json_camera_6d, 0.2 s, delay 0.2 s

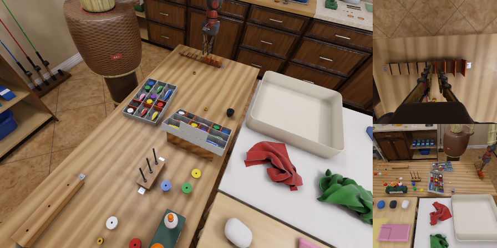R 129 -464 1129, -5 59 81, 90 38 -23, 13. Base. Camera 707, 5 -59 -81
{"arm": {"position": [0.129, -0.464, 1.129], "rotation": [0.441, -0.711, 0.547, 0.896, 0.381, -0.227], "gripper": 0.013}, "base": [0.000, 0.000, 0.000]}

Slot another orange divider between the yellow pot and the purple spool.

{"arm": {"position": [0.128, -0.456, 1.140], "rotation": [0.441, -0.712, 0.546, 0.896, 0.381, -0.227], "gripper": 0.012}, "base": [0.000, 0.000, 0.000]}
